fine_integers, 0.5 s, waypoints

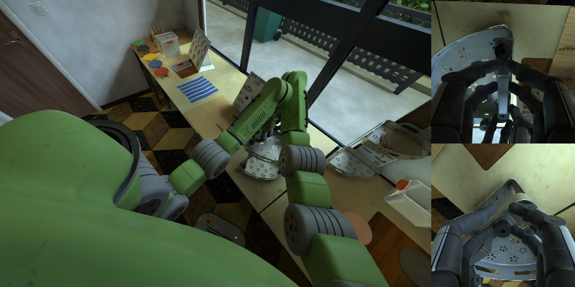R 647 -13 318, 0 0 -100, 40 -92 0, 14, tips 18 -15 146, 18 15 146, -18 18 147, -18 -21 147. L 541 28 337, 0 0 -100, 47 88 0, 5, tips 18 10 144, 18 -12 144, -18 -13 147, -18 14 147. Base. Camera 97 31 902, 47 24 -85, 45 -89 0
64661,-1325,31818,-30746,-6406,67,1381,1838,-1452,14645,1842,1529,14619,-1842,1757,14672,-1842,-2054,14667,54057,2844,33736,7685,30428,-54,530,1842,970,14375,1842,-1160,14411,-1842,-1302,14727,-1842,1420,14668,0,0,0

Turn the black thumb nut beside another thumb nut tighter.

64693,-1331,31724,-30747,-6396,67,15,1839,-366,13970,1842,-202,13770,-1842,-528,13591,-1842,598,13598,54065,2831,33711,7687,30434,-54,0,1842,745,14283,1842,-859,14333,-1842,22,14159,-1842,161,14213,6,16,2
